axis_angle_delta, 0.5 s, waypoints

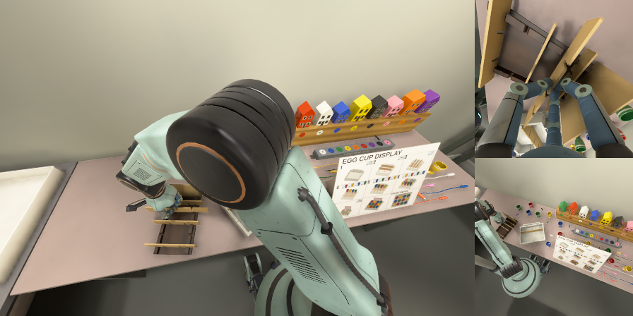R 298 402 88, 0 0 -100, 98 -19 0, 0, tips 0 -10 146, 5 3 145, -5 3 145. Base. Camera 47 197 685, 59 -11 -80, -18 -98 0

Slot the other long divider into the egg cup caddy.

position: -1.0 -10.1 5.6; rotation: -0.01 0.00 1.00 13.5; gripper: 4.0; thumb: 0.0 2.9 -2.1; index: -3.3 -2.0 -3.5; middle: 3.4 -2.0 -3.4
base: 0.0 0.0 0.0
